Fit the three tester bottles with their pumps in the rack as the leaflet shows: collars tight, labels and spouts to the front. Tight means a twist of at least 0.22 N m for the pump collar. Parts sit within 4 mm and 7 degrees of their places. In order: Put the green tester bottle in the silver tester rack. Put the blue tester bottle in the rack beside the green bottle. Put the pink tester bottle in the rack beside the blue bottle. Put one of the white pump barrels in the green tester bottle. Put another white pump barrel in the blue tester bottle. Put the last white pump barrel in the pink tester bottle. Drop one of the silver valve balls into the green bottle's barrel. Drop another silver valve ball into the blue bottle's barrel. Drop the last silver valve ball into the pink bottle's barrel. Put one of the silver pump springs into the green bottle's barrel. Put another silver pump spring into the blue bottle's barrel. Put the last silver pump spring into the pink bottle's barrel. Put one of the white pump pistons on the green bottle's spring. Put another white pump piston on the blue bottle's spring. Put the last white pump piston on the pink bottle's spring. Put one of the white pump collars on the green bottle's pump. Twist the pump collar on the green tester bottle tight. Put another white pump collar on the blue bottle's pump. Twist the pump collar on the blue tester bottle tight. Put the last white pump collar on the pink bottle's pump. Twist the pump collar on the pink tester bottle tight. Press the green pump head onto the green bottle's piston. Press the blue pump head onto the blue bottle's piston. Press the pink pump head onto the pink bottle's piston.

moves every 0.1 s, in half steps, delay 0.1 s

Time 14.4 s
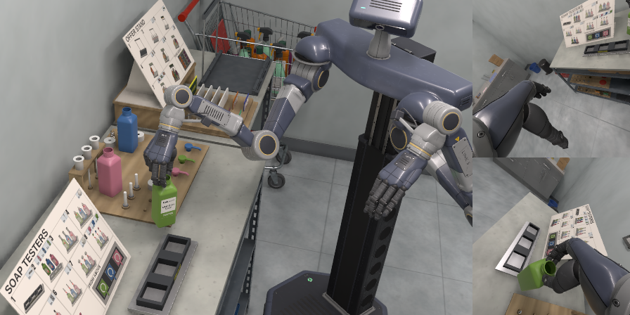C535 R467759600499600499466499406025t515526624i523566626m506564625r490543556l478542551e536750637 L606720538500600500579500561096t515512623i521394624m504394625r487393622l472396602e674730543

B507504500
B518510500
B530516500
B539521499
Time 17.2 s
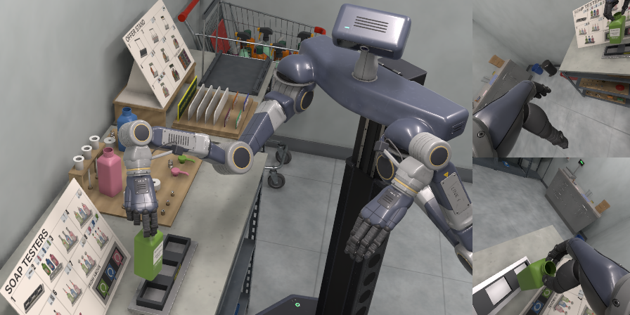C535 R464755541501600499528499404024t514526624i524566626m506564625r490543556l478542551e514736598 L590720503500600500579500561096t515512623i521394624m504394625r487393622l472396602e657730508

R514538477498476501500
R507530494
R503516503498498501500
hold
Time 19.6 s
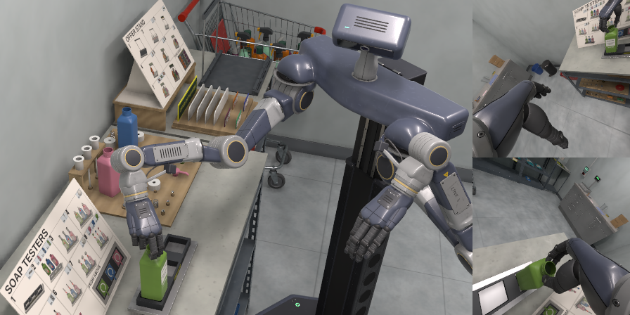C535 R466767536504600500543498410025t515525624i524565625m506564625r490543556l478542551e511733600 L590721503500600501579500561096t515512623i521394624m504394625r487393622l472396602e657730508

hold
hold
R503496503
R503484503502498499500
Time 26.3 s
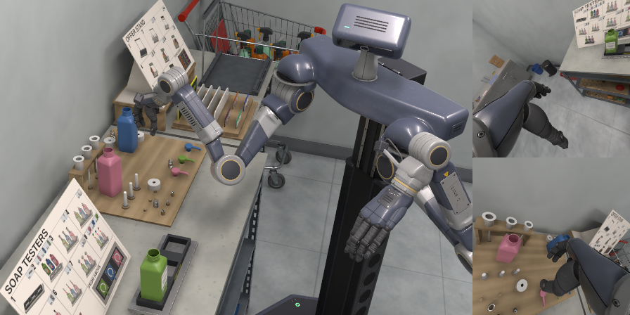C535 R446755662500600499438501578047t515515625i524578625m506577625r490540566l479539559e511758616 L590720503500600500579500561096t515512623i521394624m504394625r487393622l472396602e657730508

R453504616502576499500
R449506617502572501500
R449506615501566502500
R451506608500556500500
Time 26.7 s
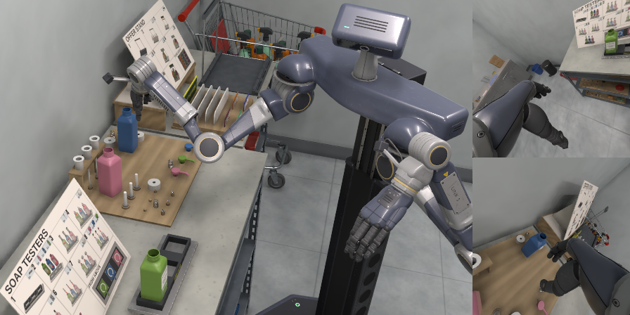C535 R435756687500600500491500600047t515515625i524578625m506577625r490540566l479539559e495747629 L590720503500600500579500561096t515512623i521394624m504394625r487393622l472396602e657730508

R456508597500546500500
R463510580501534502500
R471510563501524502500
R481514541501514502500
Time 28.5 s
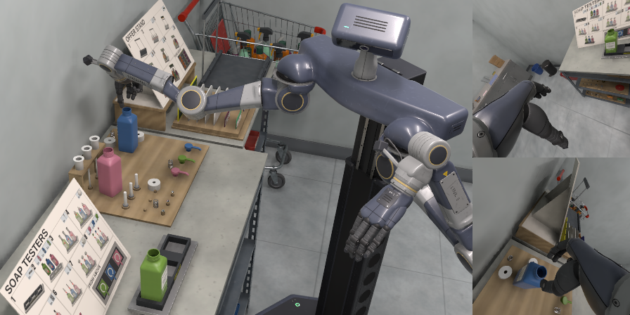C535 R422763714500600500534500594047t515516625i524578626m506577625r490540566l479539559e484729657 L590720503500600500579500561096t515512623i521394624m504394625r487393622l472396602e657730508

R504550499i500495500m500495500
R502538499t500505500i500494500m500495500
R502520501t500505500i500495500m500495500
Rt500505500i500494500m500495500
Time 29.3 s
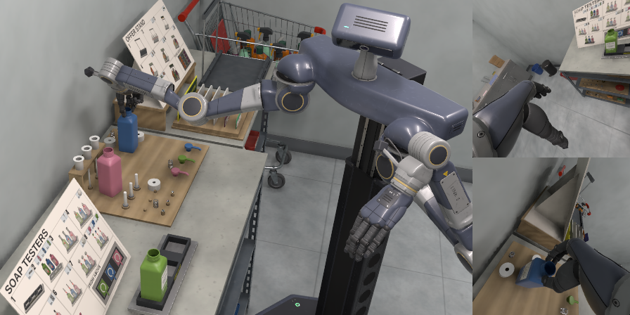C535 R423773713500600500534500594028t515524625i524566626m506566626r490540566l479539559e485734656 L590720503500600500579500561096t515512623i521394624m504394625r487393622l472396602e657730508

Rt502523493i498491497m499492496l501500497
Rt502521494m499491496r500500497
Ri498489497r500500497l501501497
Rm500490497r500500497
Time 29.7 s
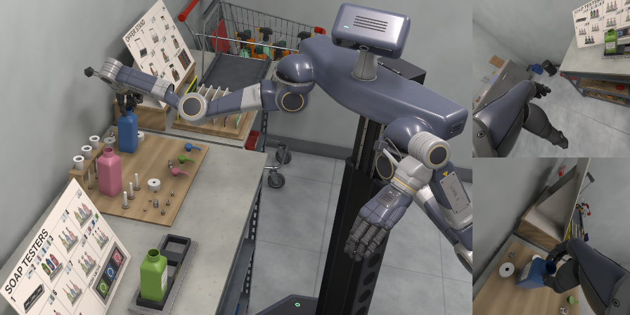C535 R423773713500600500534500594025t515527624i524567625m506566625r490540562l479539556e485734656 L589720503500600500579500561096t515512623i521394624m504394625r487393622l472396602e657730508

Rr500500497l500500498
Rr500500497l500500498
R502494501
R504470499500496500500r500501498l500501498e496486487
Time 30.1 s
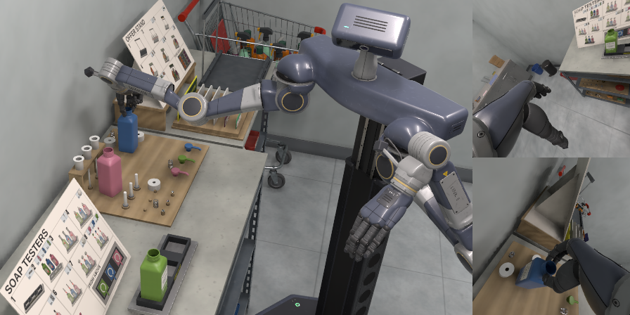C535 R423773713500600500534500594024t515527624i524566625m506566625r490540559l479540553e485734656 L590720503500600500579500561096t515512623i521394624m504394625r487393622l472396602e657730508

R505442490500492500500e495482476
R513432461500482500500
R525436428500470500500r499501499l500501499
R534450402500456500500
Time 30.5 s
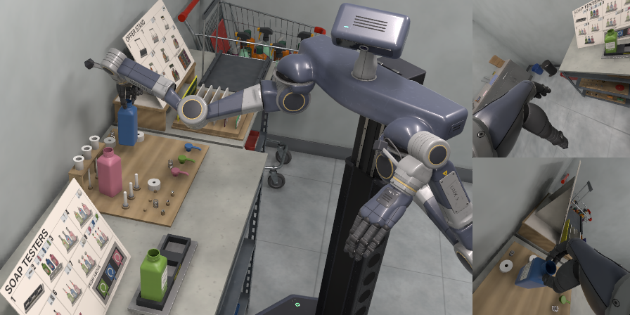C535 R425761707500600500524500597024t515527624i524566625m506566625r490541557l479541552e485733650 L589720504500600500579500561096t515512623i521394624m504394625r487393622l472396602e657730508

R537462391500448500500
R537470387500442500500m500491496r500501499
R539476386500436500500
R539482386500432500500e560538426
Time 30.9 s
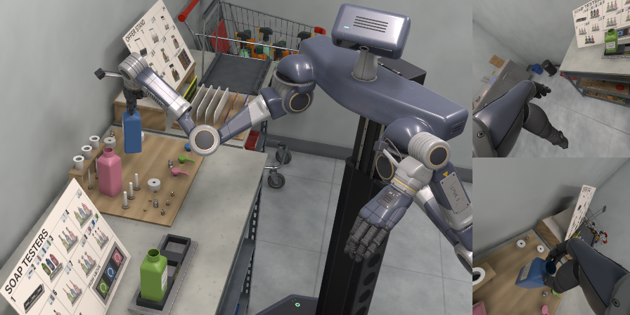C535 R432753682499600500482500598024t515527624i524566625m506566625r490542556l478542551e494744629 L590720503500600500579500561096t515512623i521394624m504394625r487393622l472396602e657729508

R537486387499428498500e560532434
R536490389501426498500
R535492394500424500500
R536494396500424500500
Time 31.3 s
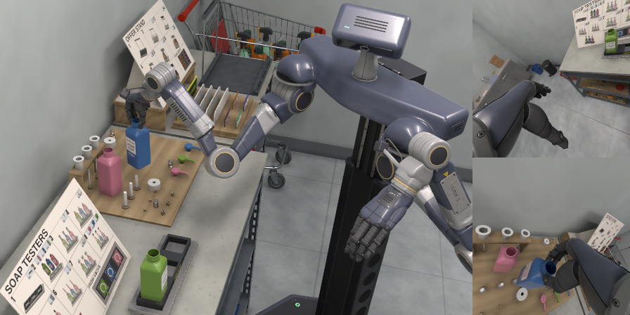C535 R440751657499600501433499574024t515527624i524566625m506566625r490542556l478542551e507752615 L590720503500600500579500561096t515512623i521394624m504394625r487393622l472396602e657730508

R534496396499426498500
R532498397499426498500
R532498397498424499500
R534500396498424501500
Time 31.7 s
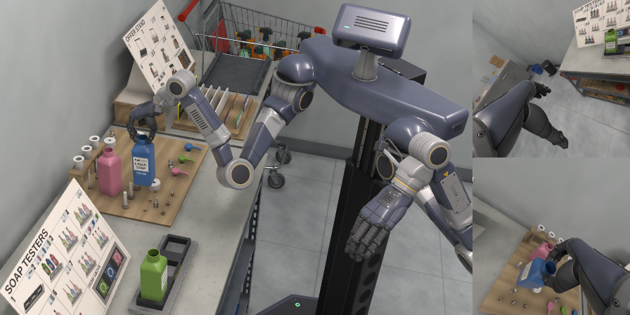C535 R448750633499600501403499524024t515527624i524566625m506566625r490542556l478541551e517757609 L590720503500600500579500561096t515512623i521394624m504394625r487393622l472396602e657730508

R534502396498424501500e529502479
R533504394499424498500
R534504390499426498500
R536506387498428499500
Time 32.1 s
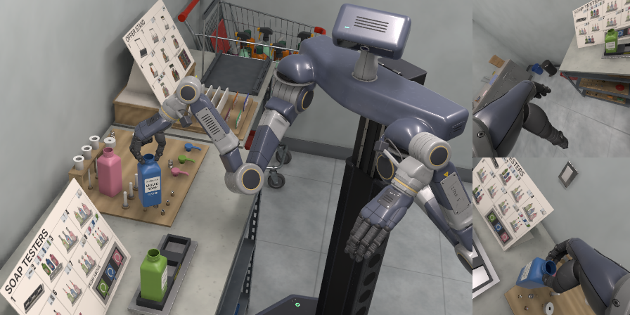C535 R456751609499600501406499466024t515527624i524566625m506566625r490542556l478542551e524758604 L590720503500600500579500561096t515512623i521394624m504394625r487393622l472396602e657730508

R536508387498430499500
R535512385498434499500
R535516385498440499500e522492483
R533518394498448499500e522492483
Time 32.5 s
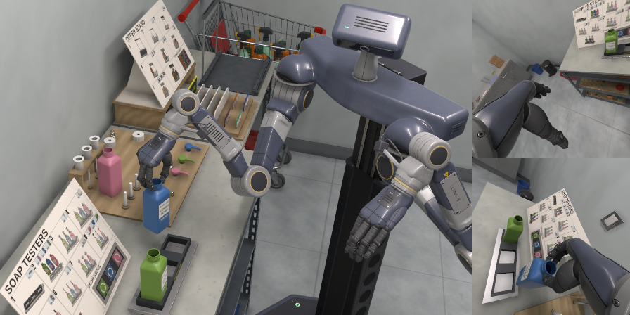C535 R464753583499600500435499424024t515527624i524566625m506566625r490542556l478542551e529758601 L590720503500600500579500561096t515512623i521394624m504394625r487393622l472396602e657730508

R530522404498458501500e519494486
R525526422498468501500
R518528441498478499500
R509530468499488498500
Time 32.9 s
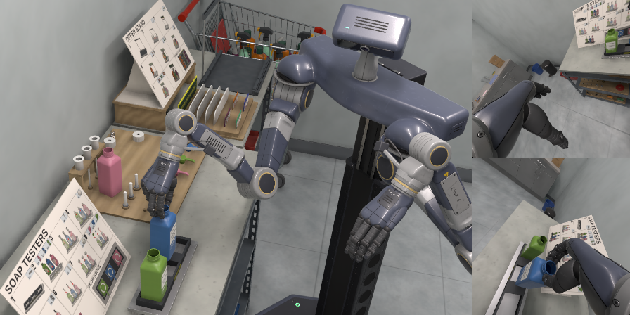C535 R470758562499600499461499408024t515527624i524566625m506566625r490542556l478541551e533757599 L590720503500600500579500561096t515512623i521394624m504394625r487393622l472396602e657730508

R503528491
R501516502498498501500
R499504504498500501500
hold
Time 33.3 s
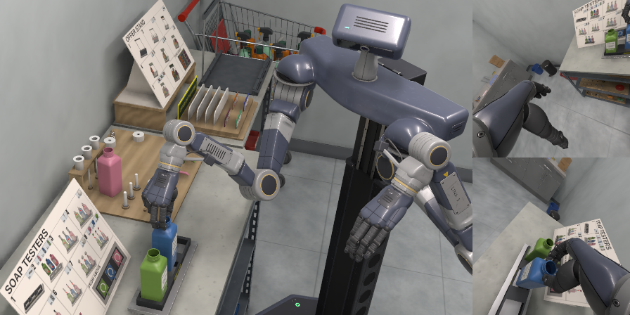C535 R471763559499600499465499406024t515527624i524566625m506566625r490542556l478541551e535759599 L590720503500600500579500561096t515512623i521394624m504394625r487393622l472396602e657729508

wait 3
R499498504
hold
R499498504
hold
hold
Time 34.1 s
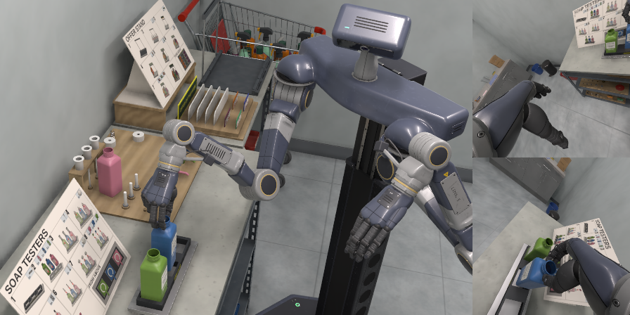C535 R471763559499600499465499406024t515527624i524566625m506566625r490542556l478542551e535759600 L590720503500600500579500561096t515512623i521394624m504394625r487393622l472396602e657730508

hold
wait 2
R501502504
R501506504498500499500t501519495r500501500
R501508504
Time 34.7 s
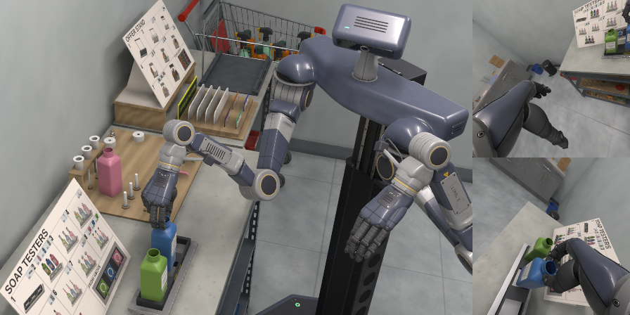C535 R471763559500600499465498406024t515527624i524566625m506566625r490542556l478542551e535759600 L590720503500600500579500561096t515512623i521394624m504394625r487393622l472396602e657730508

R502510506499502498500
R502510506499502498500
R501510504
R501510504
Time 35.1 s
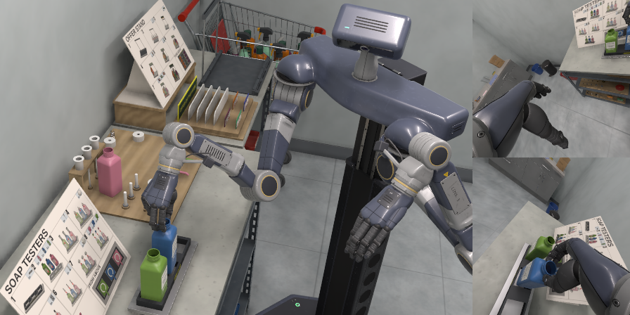C535 R471766560501600498464498407024t514526624i524566625m506566625r490543556l478542551e536761600 L590720503500600500579500561096t515512623i521394624m504394625r487393622l472396602e657730508

R501510504
R501512504
R499516504
R499500502500500500500
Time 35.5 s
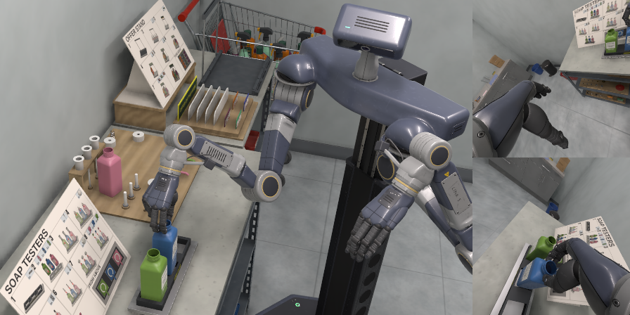C535 R472767560500600497464497407024t514527624i524566625m506565625r490543556l478542551e536762601 L590720503500600500579500561096t515512623i521394624m504394625r487393622l472396602e657729508

R497498505
hold
hold
Rt503520494i498489496m500492497
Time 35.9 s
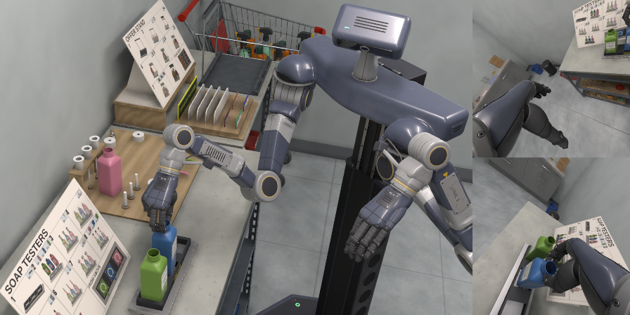C535 R471766560500600497464497407024t514526624i524566625m506566625r490543556l478542551e536762601 L589720503500600501579500561096t515512623i521394624m504394625r487393622l472396602e657729508

hold
hold
R499492504499502498500
R499480504
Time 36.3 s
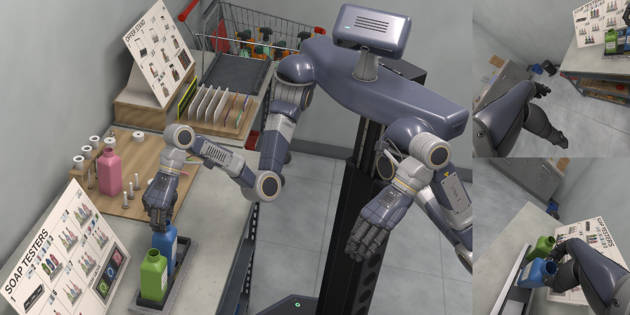C535 R471766560501600497464498407024t515526624i524566625m506566625r490543556l478542551e536762601 L590720503500600500579500561096t515512623i521394624m504394625r487393622l472396602e657730508

R501480504
hold
hold
hold
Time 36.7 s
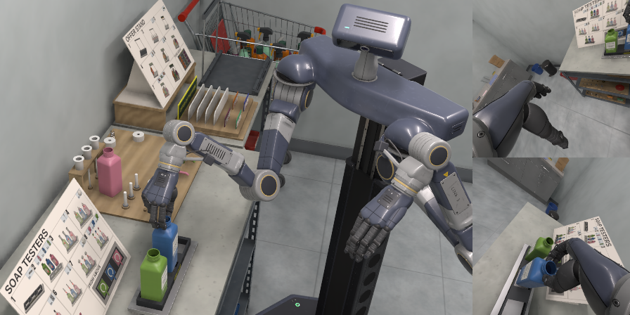C535 R471764560501600497463498407024t515526624i524566625m506566625r490543556l478542551e535760600 L590720503500600500579500561096t515512623i521394624m504394625r487393622l472396602e657730508

hold
hold
hold
R501500502502500499500
R501502502
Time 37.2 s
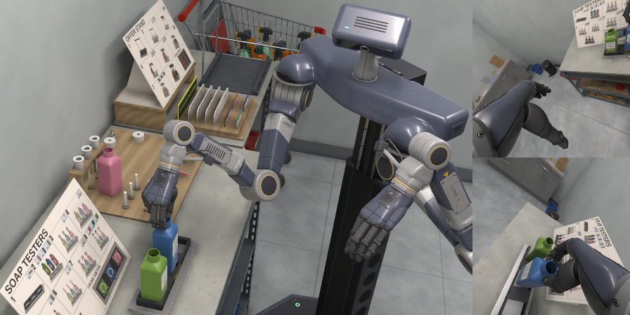C535 R471764560501600497463498407024t515526624i524566625m506566625r490543556l478542551e535760600 L590720503500600500579500561096t515512623i521394624m504394625r487393622l472396602e657730508

R501506502502502499500
R501510502502502499500
R501510502
R501510502502500501500
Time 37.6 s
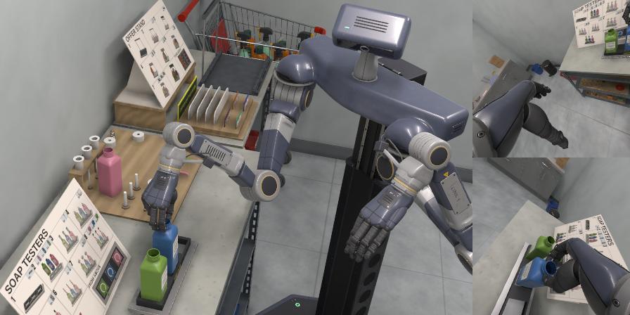C535 R471766560502600499462500407024t515526624i524566625m506566625r490543556l478542551e535761600 L590720503500600500579500561096t515512623i521394624m504394625r487393622l472396602e657730508

R501510502
R501510504
R501510504
R501510504
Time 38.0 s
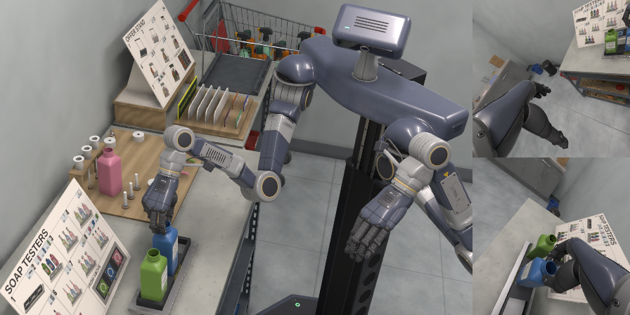C535 R471768560501600500462501407024t515526624i524566625m506566625r490543556l478542551e536762601 L590720503500600500579500561096t515512623i521394624m504394625r487393622l472396602e657730508

R501510502
R499508502
R501510504
R501510504
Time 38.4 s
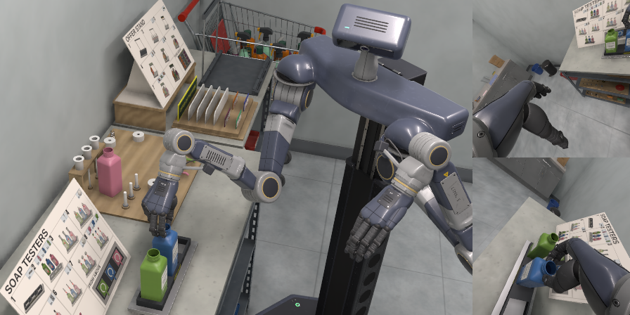C535 R471770560501600500462501407024t515526624i524566625m506566625r490543556l478542551e537763602 L590720503500600500579500561096t515512623i521394624m504394625r487393622l472396602e657730508

R501508504
hold
hold
R499500502500498500500t502516496i499491498m500494498
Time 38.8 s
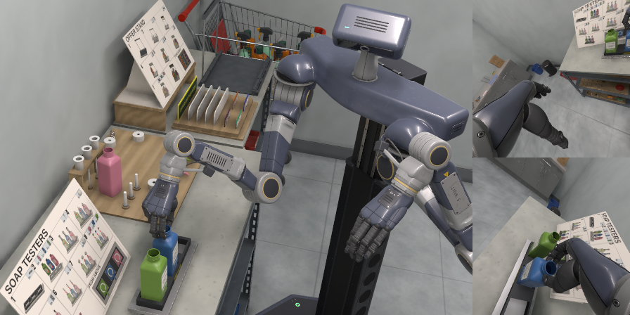C535 R471772560501600500462501407024t515526624i524566625m506566625r490543556l478542551e537764603 L590720503500600500579500561096t515512623i521394624m504394625r487393622l472396602e657730508

Rt501506499i500497499m500498499
R501500502500498500500t500499500i500501500m500501500
Rt500498500i500502500m500502500
Rt500497500i499503500m500503500
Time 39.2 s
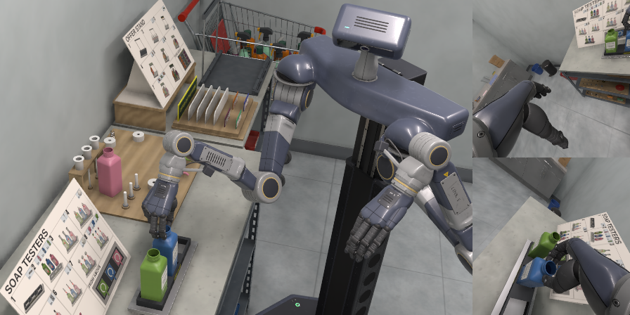C535 R471772560501600500464501407027t515525624i524567625m506567625r490543556l478542551e537764603 L590720503500600500579500561096t515512623i521394624m504394625r487393622l472396602e657730508

Rt500497500i500504500m500504500
Rt500492500i500509500m500509500r500498504l500499503
Ri500507500r500499503
Ri500505500r500497504l501497504
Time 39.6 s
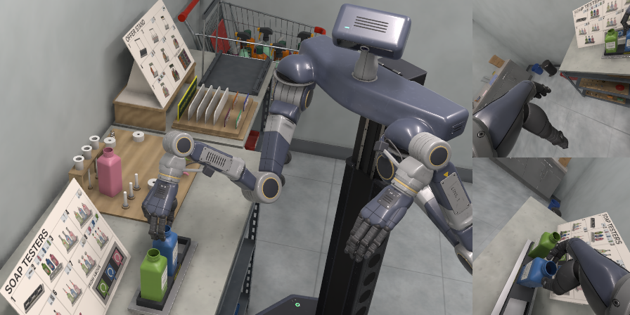C535 R471772560501600500464501407040t514519624i524574625m506574625r490542558l478541553e537764603 L590720503500600500579500561096t515512623i521394624m504394625r487393622l472396602e657730508

Rr500499505l501499504
R499494504l501499504
R499472504m500501500r500501503
R498448507500502500500r500500502l500500502
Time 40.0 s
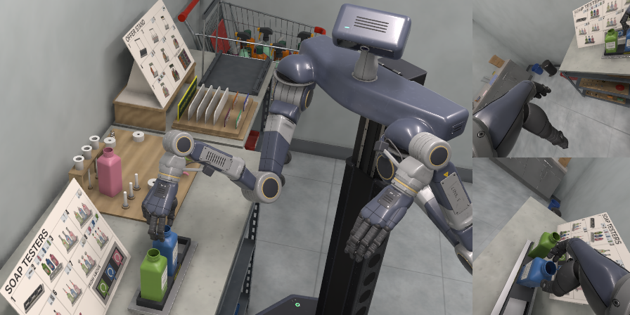C535 R471771560501600500464501407046t514516624i524577625m506577625r490540564l479539558e537764603 L590720503500600500579500561096t515512623i521394624m504394625r487393622l472396602e657730508

R486444529500512500500r500500502
R470450555500526500500e478476490
R455458580500542500500e476482497
R443464598500554500500e472488504
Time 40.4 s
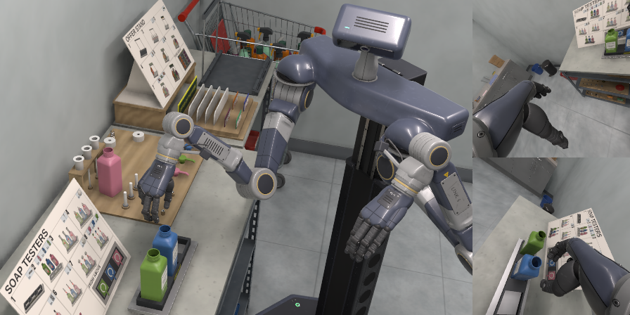C535 R466759568501600500451501413047t514516624i524577625m506578625r490540566l479539559e533759600 L590720503500600501579500561096t515512623i521394624m504394625r487393622l472396602e657730508

R439474605500564500500e471492508
R440480607500570500500e474494510
R441484605500574500500
R442486601502576501500
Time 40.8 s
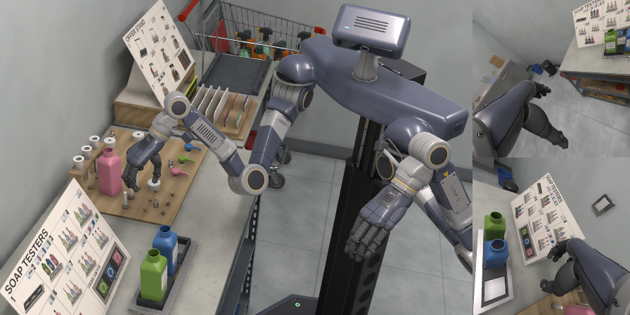C535 R453754591501600499415501448047t514516624i524577625m506578625r490540566l479539559e527757602 L590720503500600500579500561096t515512623i521394624m504394625r487393622l472396602e657730508

R442490599502576501500
R442494599502576501500
R442496601502576499500
R440498601502576499500
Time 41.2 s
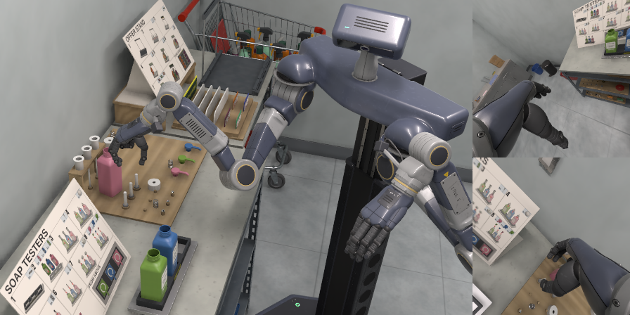C535 R440752612501600499400501504047t514516624i524577625m506578625r490540566l479539559e520755604 L590720503500600500579500561096t515512623i521394624m504394625r487393622l472396602e657730508

R439502604502574501500
R437506606502572501500e453472524
R441512603502562501500
R445518596502550501500
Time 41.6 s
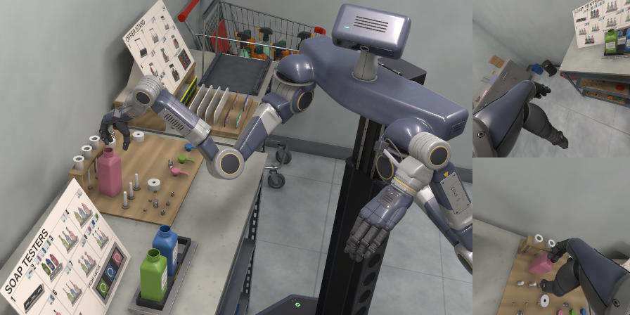C535 R426753635501600500417501556047t514516624i524577625m506578625r490540566l479539559e510749609 L590720503500600500579500561096t515512623i521394624m504394625r487393622l472396602e657730508

R456526578501538502500
R469532557501526502500
R484532530501514502500
R495530512500506500500
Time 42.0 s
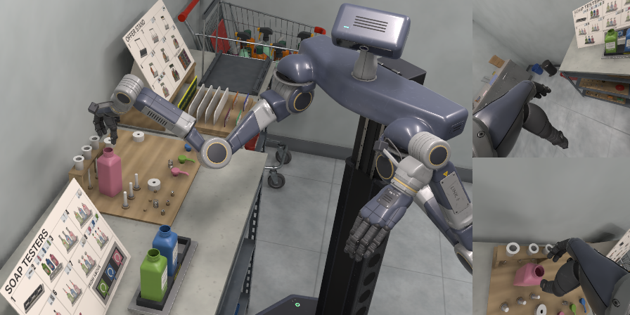C535 R417759650501600500435501576047t514516624i524577625m506578625r490540566l479539559e502746617 L590720503500600500579500561096t515512623i521394624m504394625r487393622l472396602e657730508

R501518502
hold
hold
hold
hold
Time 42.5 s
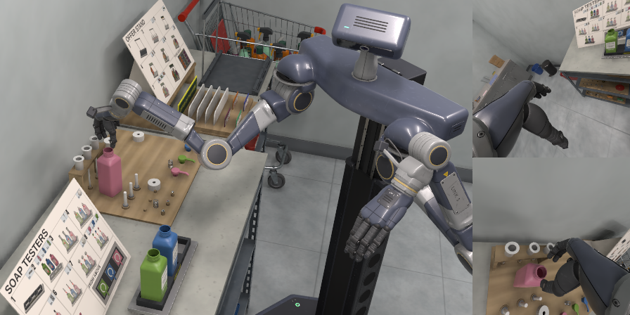C535 R417762650501600500436501576047t514516624i524577625m506578625r490540566l479539559e502748618 L590720503500600500579500561096t515512623i521394624m504394625r487393622l472396602e657730508

hold
R502500501
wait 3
R502524501501500502500t501505500i500496500m500496500
R504546501
R504548501t500505500i500496500m500496500
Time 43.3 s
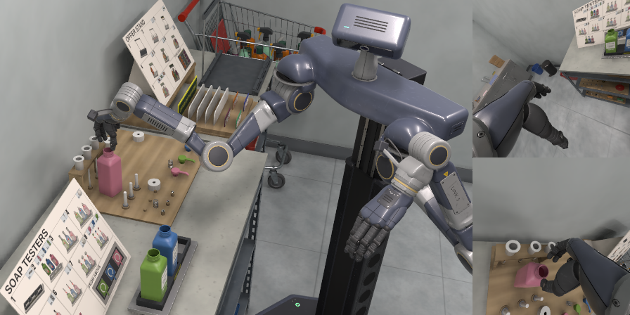C535 R417766650500600500436500576043t515518624i524575625m506576625r490540566l479539559e503750618 L590720503500600500579500561096t515512623i521394624m504394625r487393622l472396602e657730508

R502538501t500504500i500496500m500496500
R502522501t500504500i500496501m500496501
Rt500504500i500496501m500496501
Rt500504500i500495500m500495500
